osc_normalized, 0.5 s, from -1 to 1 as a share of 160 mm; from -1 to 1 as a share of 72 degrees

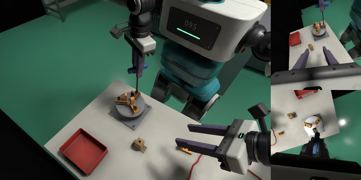R 342 -65 213, 0 0 -100, -26 -96 0, 17. L 408 217 191, 10 -72 -69, -99 -4 -10, 60. Base. Camera 668 251 634, -46 -46 -76, -72 69 2

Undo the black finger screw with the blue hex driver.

[-0.003, -0.003, -0.001, 0.001, 0.005, -0.832, 1.00, 0.000, 0.000, 0.000, 0.000, 0.000, 0.000, 0.07, 0.000, 0.000, 0.000]
